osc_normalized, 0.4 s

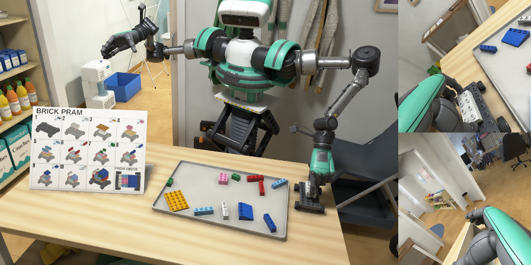R 569 -209 437, 65 68 -34, 71 -70 -3, 96, tips 15 -12 123, 21 106 124, 4 106 125, -13 107 122, -28 104 102. L 345 534 64, 0 -1 -100, -88 -47 0, 38, tips 15 -11 124, 15 -83 125, 6 -45 63, -10 -43 56, -22 -42 51. Camera 1230 801 732, -65 -58 -48, -67 74 2

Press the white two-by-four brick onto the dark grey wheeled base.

[0.000, 0.000, 0.000, 0.000, 0.000, 0.000, -1.00, 0.000, 0.000, 0.000, 0.000, 0.000, 0.000, 0.000, 0.000, 0.000, 0.000, 0.000, 0.000, 0.000, 0.000, 0.000, -0.001, 0.003, -0.043, 0.000, 0.000, 0.000, 0.52, 0.000, 0.000, 0.000, 0.000, 0.000, 0.000, 0.000, 0.000, 0.000, 0.000, 0.000, 0.000, 0.000, 0.000, 0.000]
